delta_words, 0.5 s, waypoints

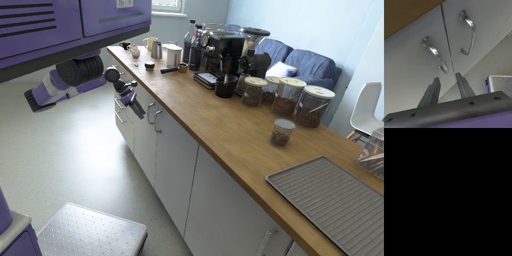R -203 652 1174, 58 81 1, 2 0 -100, 40. Camera 1356, 6 51 86, 99 -12 0

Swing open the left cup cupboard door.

R right 35 down 10 tipright 1
